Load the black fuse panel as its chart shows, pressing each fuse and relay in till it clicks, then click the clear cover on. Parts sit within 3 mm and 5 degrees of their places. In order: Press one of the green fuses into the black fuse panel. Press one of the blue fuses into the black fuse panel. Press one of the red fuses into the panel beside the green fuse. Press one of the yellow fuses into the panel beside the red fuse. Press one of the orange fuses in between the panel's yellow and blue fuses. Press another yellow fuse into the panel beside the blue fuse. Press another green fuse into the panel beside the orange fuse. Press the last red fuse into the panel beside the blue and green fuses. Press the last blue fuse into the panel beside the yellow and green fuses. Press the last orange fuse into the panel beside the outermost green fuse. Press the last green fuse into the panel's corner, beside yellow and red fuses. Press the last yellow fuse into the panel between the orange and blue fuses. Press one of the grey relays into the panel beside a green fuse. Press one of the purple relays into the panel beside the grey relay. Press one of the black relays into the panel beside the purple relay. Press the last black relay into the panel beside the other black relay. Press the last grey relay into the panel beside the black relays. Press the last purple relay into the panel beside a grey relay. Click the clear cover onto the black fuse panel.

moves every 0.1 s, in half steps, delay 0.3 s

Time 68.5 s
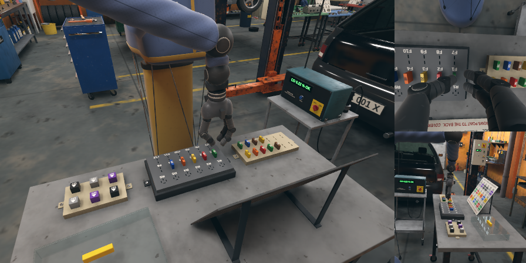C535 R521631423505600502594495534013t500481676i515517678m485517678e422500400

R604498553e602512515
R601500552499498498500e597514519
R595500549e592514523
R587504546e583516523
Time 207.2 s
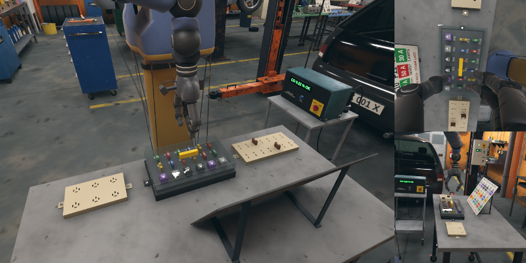C535 R493605406500600500463500593050t500463677i515536678m485535678e392481405

hold
hold
hold
hold
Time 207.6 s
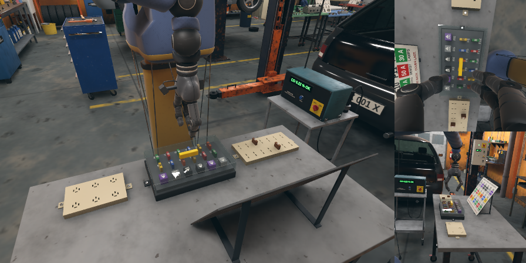C535 R493605406500600500463500593050t500463677i515536678m485535678e392481405

hold
hold
hold
hold
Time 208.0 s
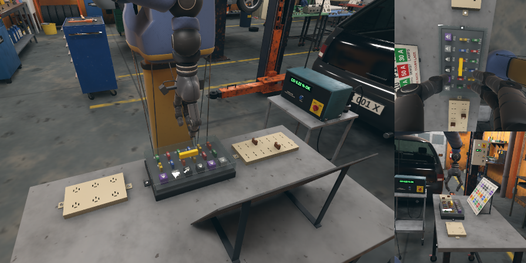C535 R493605406500600500463500593050t500463677i515536678m485535678e392481405

done
